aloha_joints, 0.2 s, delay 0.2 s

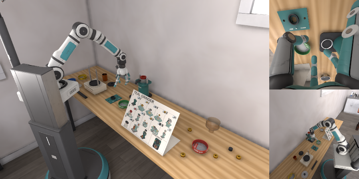R joints 33 38 98 0 43 54, 528 -301 174, 0 -1 -100, 6 -100 1, 57, tips 0 -37 147, 109 -35 132, 22 30 147, -21 30 147, -110 -35 132. Torso joints 773. Base. Camera -813 -1011 983, 79 35 -51, 39 -92 -4
[0.571, 0.665, 1.719, -0.007, 0.754, 0.945, 0.36, 0.000, -0.037, 0.147, 0.109, -0.035, 0.132, 0.022, 0.030, 0.147, -0.021, 0.030, 0.147, -0.110, -0.035, 0.132, 0.773, 0.000, 0.000, 0.000]

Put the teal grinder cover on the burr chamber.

[0.502, 0.689, 1.911, -0.003, 0.536, 1.229, 0.36, 0.000, -0.037, 0.147, 0.113, -0.037, 0.129, 0.021, 0.030, 0.147, -0.021, 0.030, 0.147, -0.113, -0.036, 0.129, 0.773, 0.000, 0.000, 0.000]
